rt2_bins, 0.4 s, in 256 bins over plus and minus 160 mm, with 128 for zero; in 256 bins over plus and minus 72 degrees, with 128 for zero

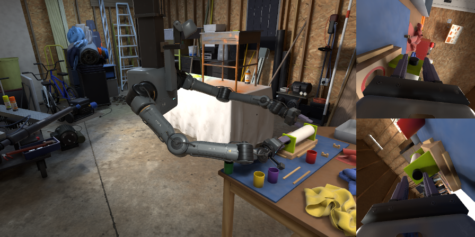R 740 -61 100, 48 88 0, -37 20 -91, 40. L 855 200 103, 85 -45 -26, 23 -13 97, 40. Base. Camera 714 -1171 613, -41 84 -35, 90 42 -4

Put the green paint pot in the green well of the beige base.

0 116 120 187 128 128 128 147 119 133 182 128 128 128 147 128 128 128
